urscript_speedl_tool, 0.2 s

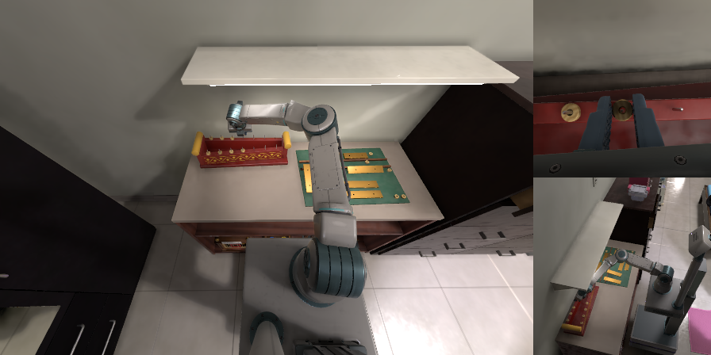R -128 642 730, -2 86 50, 100 0 5, 20. Base. Camera 775, 0 82 57, 100 0 0

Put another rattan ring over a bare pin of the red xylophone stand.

speedl(in_tool([-0.029, -0.001, 0.046, 0.00, 0.00, 0.00]), a=5)
rq_move(218)
set_base([0.000, 0.000, 0.00])
